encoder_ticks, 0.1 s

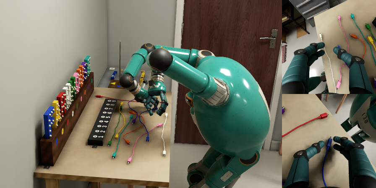R joints 123 31 -94 85 131 -107 -72, 359 -51 881, -59 -40 -70, -76 58 30, 22, tips 0 -20 145, 12 19 147, -12 19 147. L joints 150 62 -107 135 -65 109 68, 333 259 985, -1 71 -71, 91 -28 -30, 22, tips 0 20 145, 12 -19 147, -12 -19 147. Torso joints 383. Base. Camera 277 1858 1744, 7 -92 -39, -100 -9 3
3444,2405,978,3021,3540,834,1232,22,0,-20,145,12,19,147,-12,19,147,3753,2751,829,3584,1306,3283,2827,22,0,20,145,12,-19,147,-12,-19,147,383,0,0,2048

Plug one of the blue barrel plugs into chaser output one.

3435,2401,975,3020,3530,840,1230,22,0,-20,146,12,19,147,-12,19,147,3753,2751,829,3584,1305,3283,2827,22,0,20,146,12,-19,147,-12,-19,147,383,0,0,2048
